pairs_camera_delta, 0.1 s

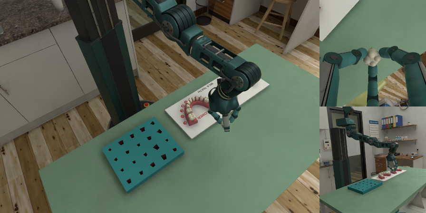R 242 58 761, 29 68 67, 77 25 -58, 26, tips 0 -20 152, 19 11 152, -19 11 152. Base. Camera 776, -7 -62 -78

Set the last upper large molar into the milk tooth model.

position x=+39 y=-31 z=+20 rotation rx=-2.0 ry=-14.6 rz=-19.6 grip=-15 thumb thumb_x=+0 thumb_y=+6 thumb_z=-3 index index_x=-7 index_y=-5 index_z=-3 middle middle_x=+7 middle_y=-4 middle_z=-3 | base forward=+0 left=+0 turn_left=+0.0
